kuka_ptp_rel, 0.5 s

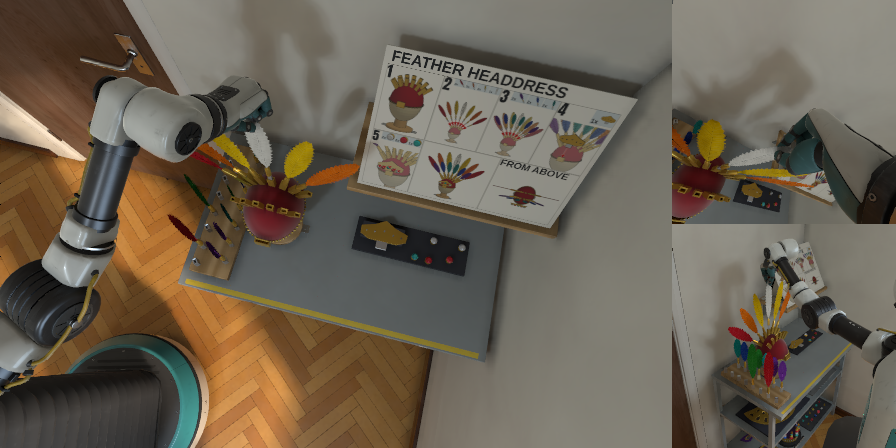R joints 78 36 43 5 -78 -14, 583 -647 515, 3 -23 -97, 92 -36 11, 0, tips 16 40 124, 17 53 125, 6 45 63, -10 43 56, -22 42 51. Torso joints 449. Base. Camera 207 -776 1171, 28 -2 -96, -2 -100 1

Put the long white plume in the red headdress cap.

PTP_REL {A1 -3.59, A2 0.26, A3 3.41, A4 0.37, A5 -0.19, A6 1.99}
